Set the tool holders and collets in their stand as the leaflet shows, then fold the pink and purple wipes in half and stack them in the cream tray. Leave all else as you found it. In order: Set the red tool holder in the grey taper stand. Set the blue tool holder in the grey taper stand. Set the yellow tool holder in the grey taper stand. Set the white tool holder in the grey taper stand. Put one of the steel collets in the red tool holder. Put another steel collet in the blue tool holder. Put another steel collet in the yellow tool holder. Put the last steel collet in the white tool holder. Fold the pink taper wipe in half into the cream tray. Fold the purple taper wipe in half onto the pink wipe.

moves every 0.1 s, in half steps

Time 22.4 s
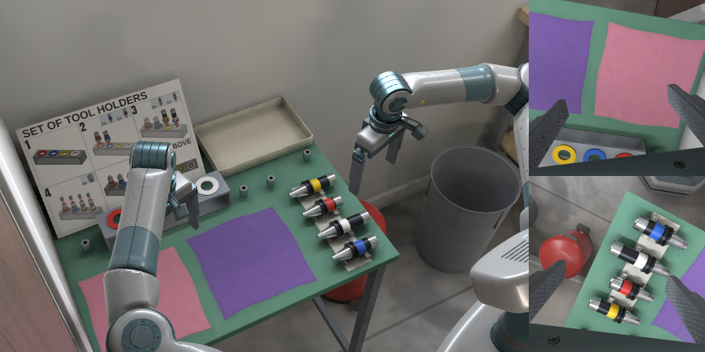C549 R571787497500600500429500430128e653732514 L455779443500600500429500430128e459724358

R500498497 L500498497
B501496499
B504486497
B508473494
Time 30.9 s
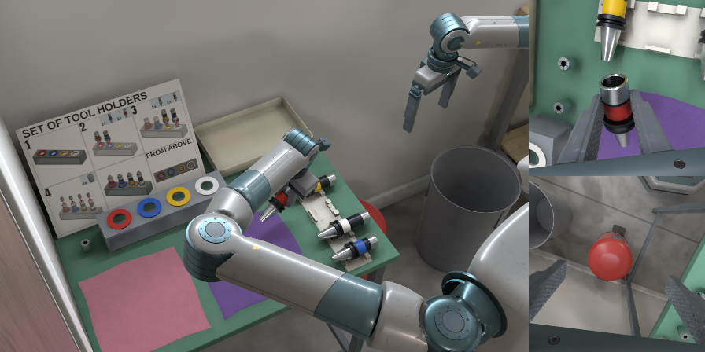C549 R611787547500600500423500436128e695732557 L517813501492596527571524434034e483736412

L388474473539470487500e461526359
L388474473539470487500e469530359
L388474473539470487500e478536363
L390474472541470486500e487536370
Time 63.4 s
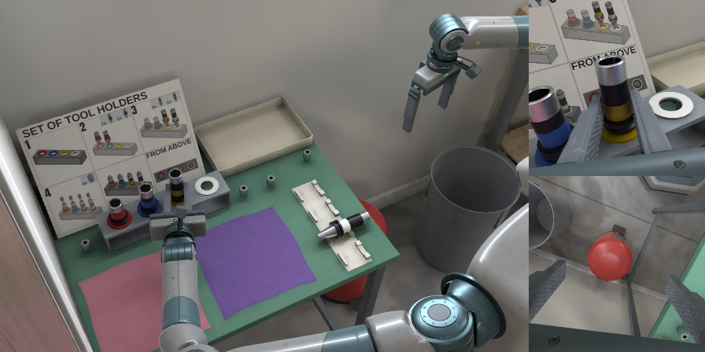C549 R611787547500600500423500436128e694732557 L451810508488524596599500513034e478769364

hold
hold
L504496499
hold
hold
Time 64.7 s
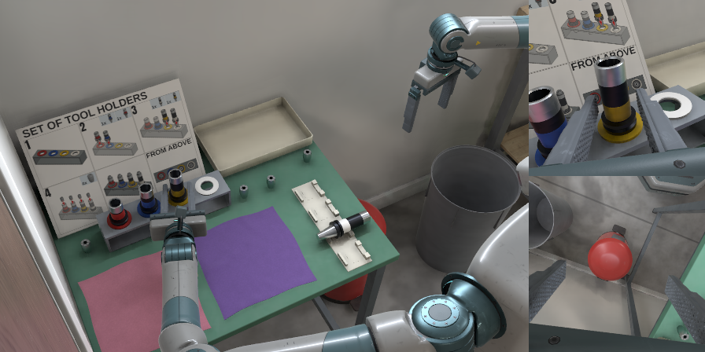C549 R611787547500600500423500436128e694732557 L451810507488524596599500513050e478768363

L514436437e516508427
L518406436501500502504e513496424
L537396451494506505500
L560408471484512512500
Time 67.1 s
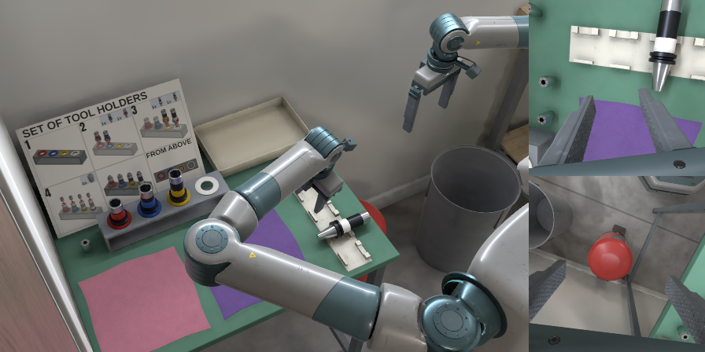C549 R611787547500600500423500436128e694732557 L536805493496598521565518426056e482740412

L596514491460526522500e571464645
L596514491460526522500e583466643
L594522492462526520500
L591534492463524519500
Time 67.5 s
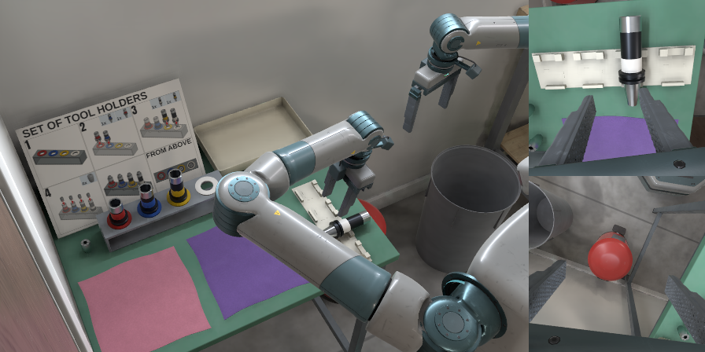C549 R611787547500600500423500436128e694732557 L552809492485599500551507414056e495735435

L570552495471518515500
L546564494481512512500
L522554494
hold
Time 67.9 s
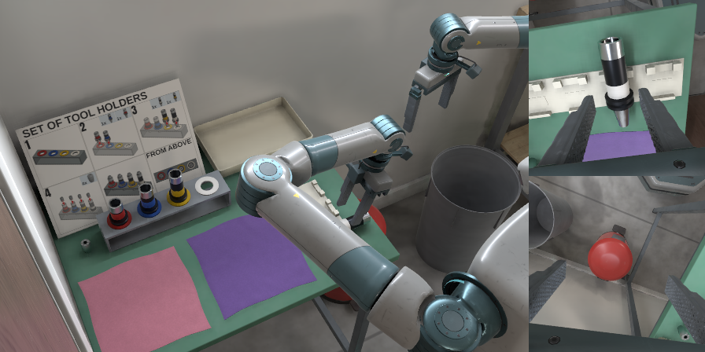C549 R611787548500600500423500436128e694732557 L559818492479597490545500411056e506739449

L502512496
hold
hold
hold
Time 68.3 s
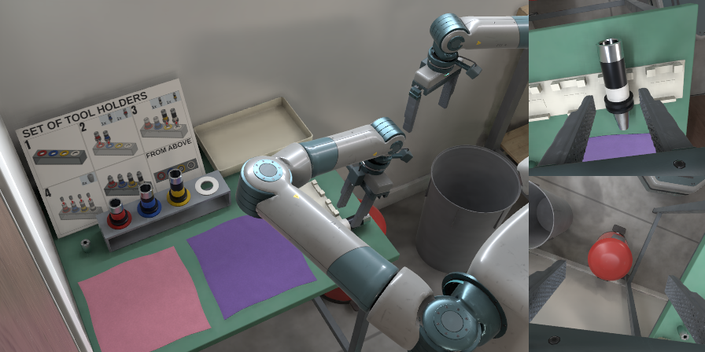C549 R611787547500600500423500436128e694732557 L559819492479597490545501410056e506740450

L497522497499502498500
L496544495
L496560495
L496560495502500499500
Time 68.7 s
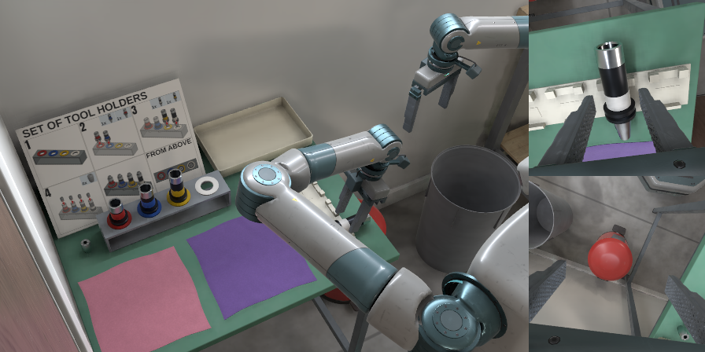C549 R611787548500600500423500436128e694732557 L559826492479597489544499410056e505744450

L499542496502500499500
hold
hold
hold
hold
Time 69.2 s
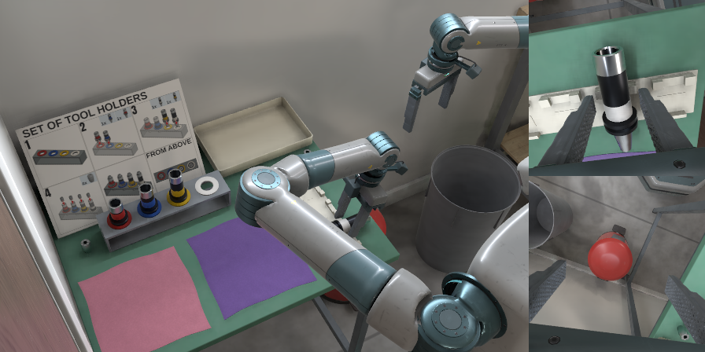C549 R611787547500600500423500436128e694732557 L559830491480597490544500410056e505747450

L500500497500500500460
L500498497500500500460
L500498497500500500460
L500498497500500500490
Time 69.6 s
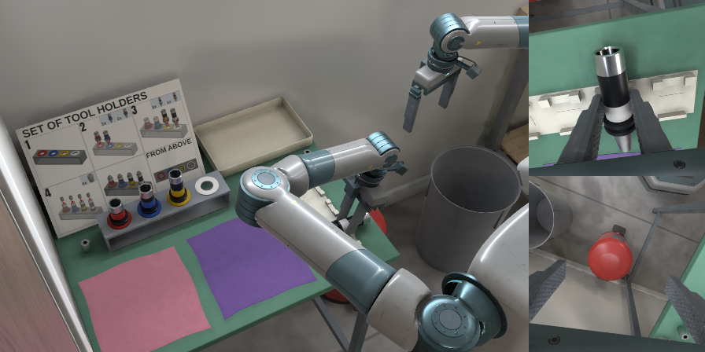C549 R611787548500600500423500436128e694732557 L559831491480597490544500410034e505748450

L500498497500500500490
L500498497500500500490
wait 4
L497468497502500499500
L492438499503498497500
L470420502515492492500
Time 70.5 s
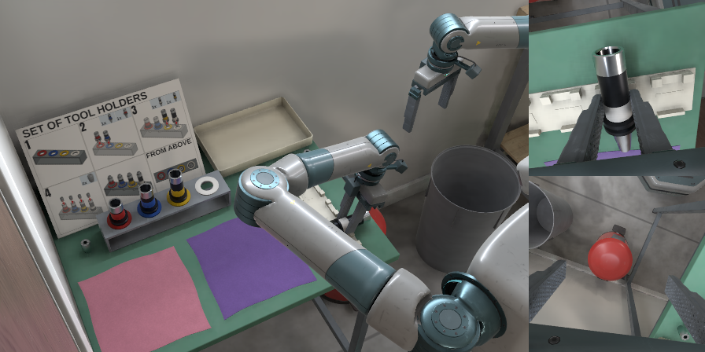C549 R611787548500600500423500436128e694733557 L558827492481598490544500410034e504746449

L450420504525486486500
L432440504531480481500
L422456505534478478500
L417468506536476477500
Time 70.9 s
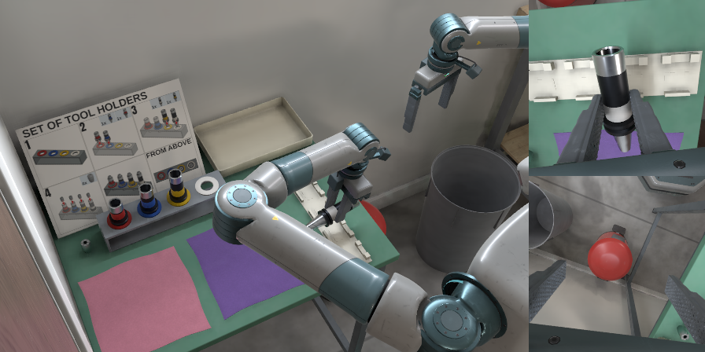C549 R611787547500600500423500436128e694732557 L549817493491600504553508416034e493742433

L417472509538476477500e431522367
L417472509538476477500e439524364
L417472506538478477500e448526362
L415472506538478477500e456534363
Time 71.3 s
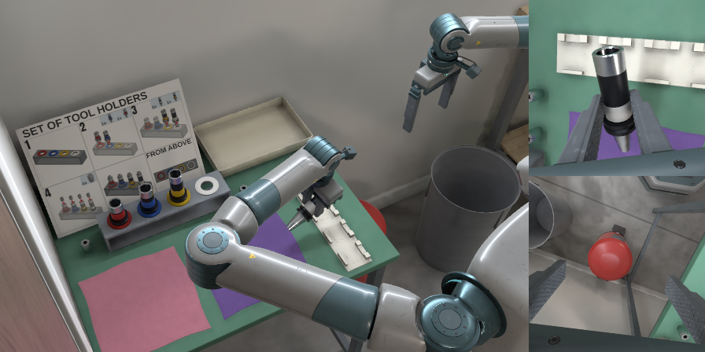C549 R611787547500600500423500436128e695732557 L535814495503597525566517426034e482746410

L415472506537476475500e467534369
L413470507537476475500
L413470507538476477500
L413468507538476477500
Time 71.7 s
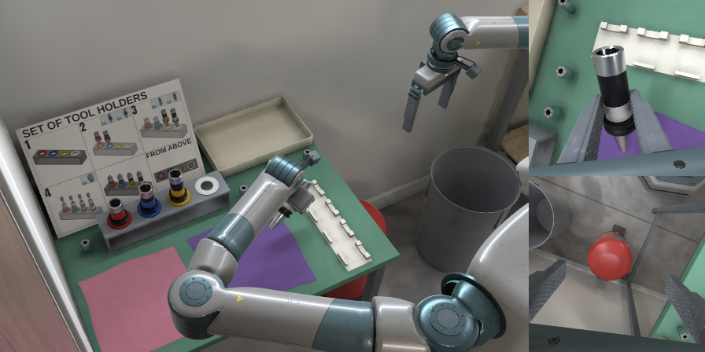C549 R611787547500600500423500436128e694732557 L521810496512588546577521440034e477752389

L415468506538476477500
L415468506538476477500
L414468509538476477500
L413468507538476477500
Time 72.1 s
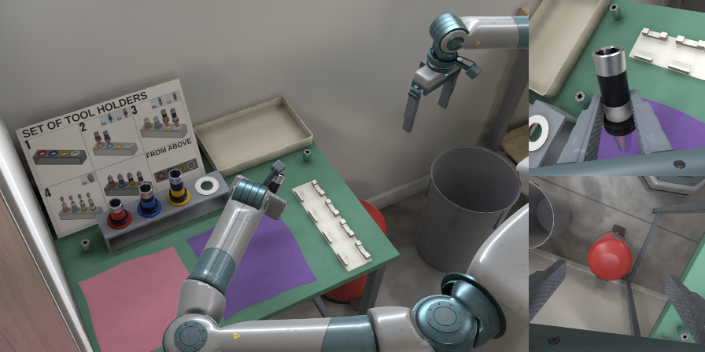C549 R611787547500600500423500436128e694732557 L507806498515574565587521456034e476758371

L413466507537476475500
L412464506538476477500
L412464506538476477500e511520445
L410464504538476477500e510518451
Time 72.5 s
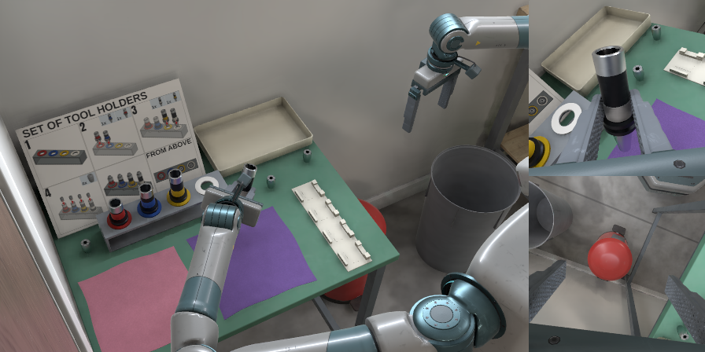C549 R611787547500600500423500436128e694732557 L492801500515556581595516472034e478762359

L409466503538476477500
L410466504540476476500
L411466511538476477500
L421476540533478479500
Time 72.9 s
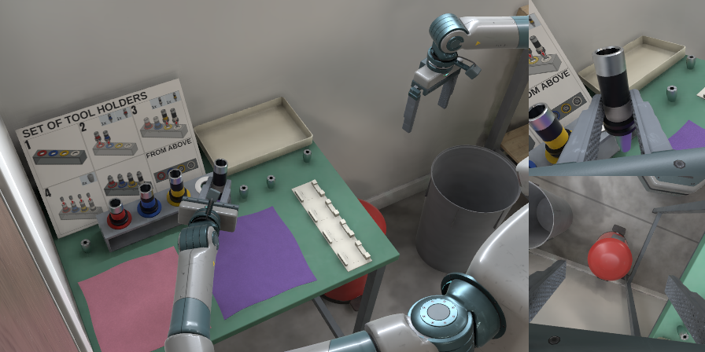C549 R611787547500600500423500436128e694732557 L477796501510535593599506487034e480767353

L437488571527482485500
L464500590518488490500
L487504588
L500502561
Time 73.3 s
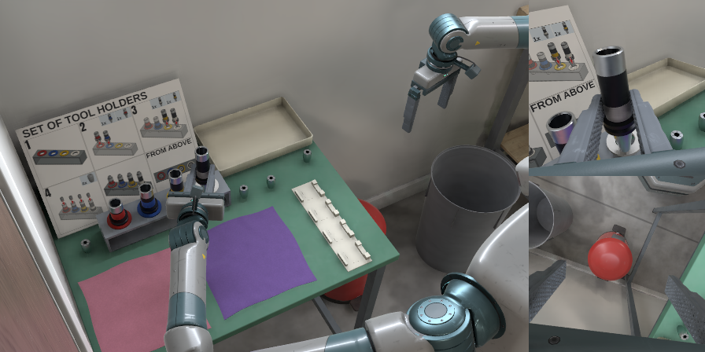C549 R610787547500600500423500436128e694732557 L468796513504524597600500496034e479774364

hold
hold
hold
hold
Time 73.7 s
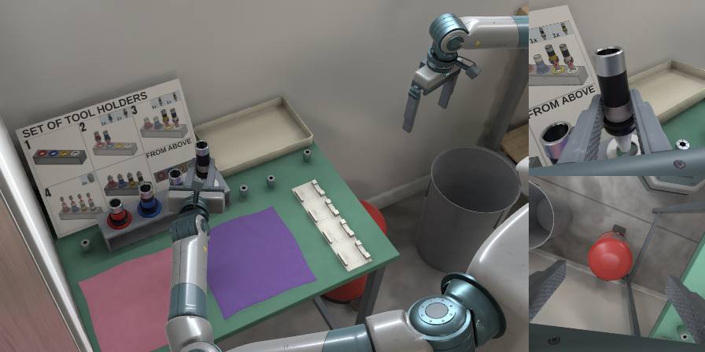C549 R611787547500600500423500436128e694732557 L468797517504524597600500496034e479774367

L506494500
hold
L506492500503500500500
L508490501
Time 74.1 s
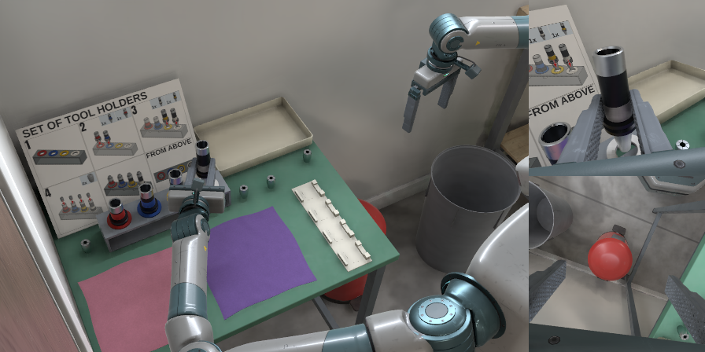C549 R611787547500600500423500436128e694732557 L468797517504524597600500496034e479774367

hold
hold
hold
L506496498
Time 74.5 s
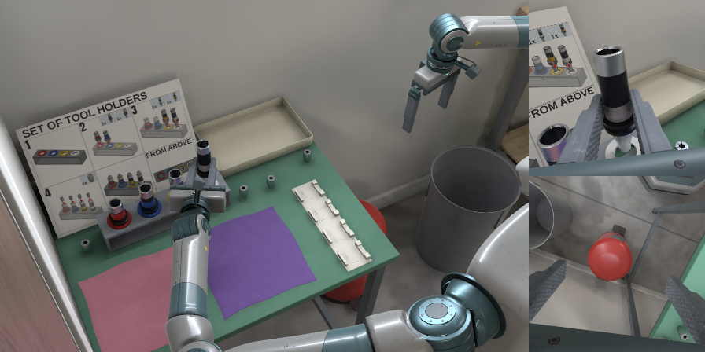C549 R611787547500600500423500436128e694732557 L469796518504523597600499496034e479774368

L506514498
L506536498
L504554499
L504562499
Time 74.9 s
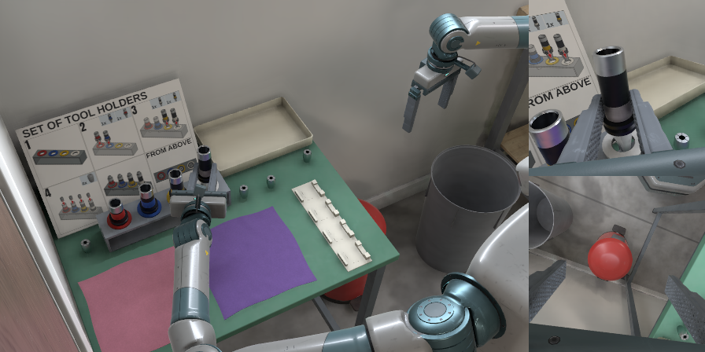C549 R611787547500600500423500436128e694732557 L469803518504523597600500496034e480778368

L504554499
L504542499
L503522497
hold
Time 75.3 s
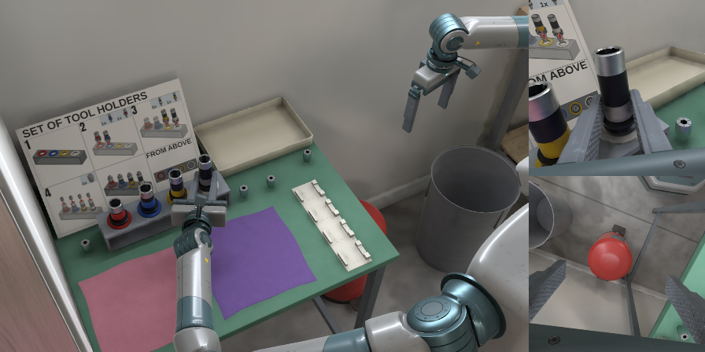C549 R611787547500600500423500436128e694732557 L469810517504523597600500496034e482786368

L506502500
hold
hold
L502496499500500500500
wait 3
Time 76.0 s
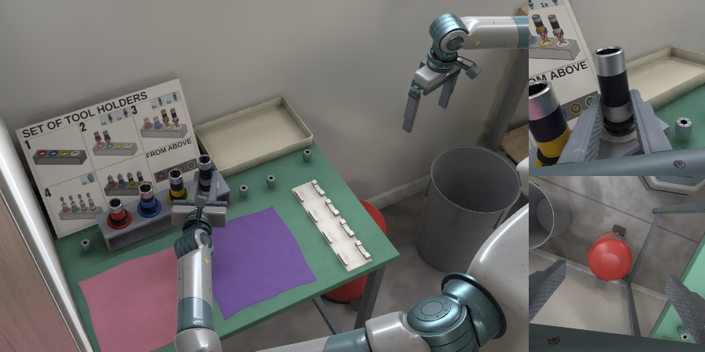C549 R611787547500600500423500436128e694733557 L469810517503522597600500496034e483786368

L503498500500500500516
hold
hold
hold
L504494489
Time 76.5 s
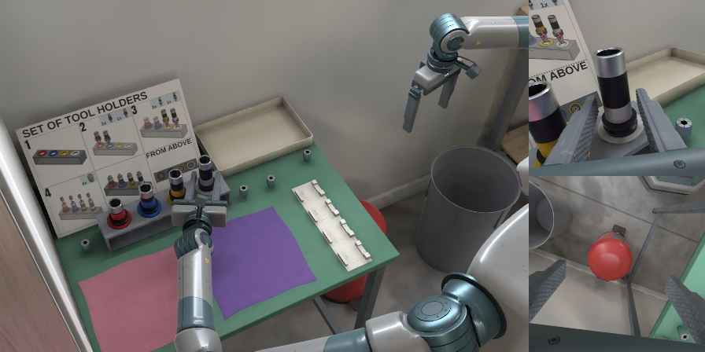C549 R611787547500600500423500436128e694732557 L469810518504522597600500496050e483786368

L504480465
L504454444
L503420434500500500497
L501394441500502503500
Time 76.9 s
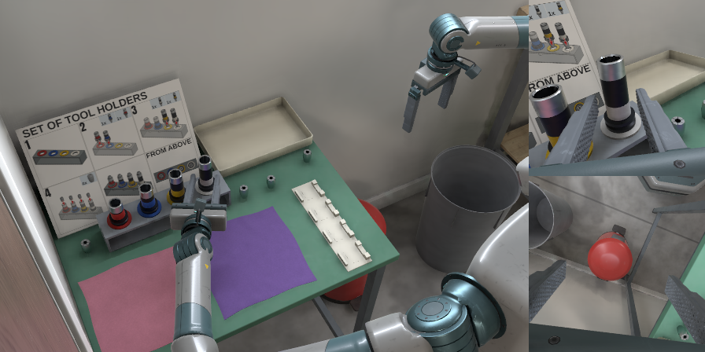C549 R611787547500600500423500436128e694732557 L469804510503522598600500497047e481781361

L493388456494508508497
L479402470488514516500
L463436476480520526500
L453466477475524530500
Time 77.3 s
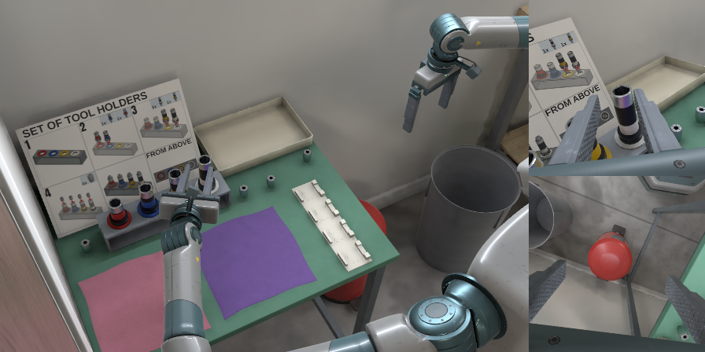C549 R611787547500600500423500436128e694732557 L466788504507528596599507491044e480771356

L448488477474526531500
L446496475472526532500
L446504475472526535500
L448506477472526535500
